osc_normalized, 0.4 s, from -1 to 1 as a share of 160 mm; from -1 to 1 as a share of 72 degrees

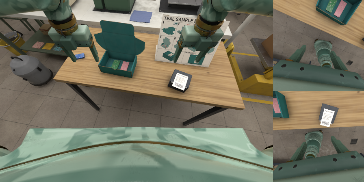R 409 -207 1169, 0 0 -100, 1 -100 0, 82. L 411 209 1171, 0 0 -100, 0 -100 0, 83. Base. Head 0 62. Camera 96 0 1478, 47 0 -88, 0 -100 0

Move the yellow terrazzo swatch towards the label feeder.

[0.000, 0.000, 0.000, 0.000, 0.000, 0.000, -0.50, 0.000, 0.000, 0.000, 0.000, 0.000, 0.000, -0.50, -0.174, -0.494, 0.057, 0.000, 0.000]
